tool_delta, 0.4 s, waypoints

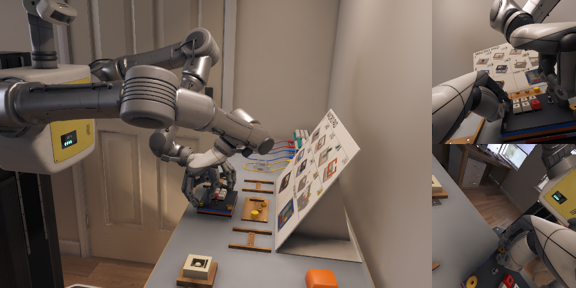R -29 436 870, 1 100 1, -98 1 -18, 15, tips 16 36 134, 26 69 135, 6 66 134, -11 47 60. L 39 445 972, 51 77 -39, -85 53 -6, 0, tips 19 -52 129, 25 -62 135, 7 -64 135, -11 -45 64. Base. Camera 481, 1 30 95, 100 -2 0

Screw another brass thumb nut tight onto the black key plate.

R499501500499501392496t500501501i500496500m501498501r500496511 L498504506499500499500t497508503i499503499m500504499r500500500 B500500500
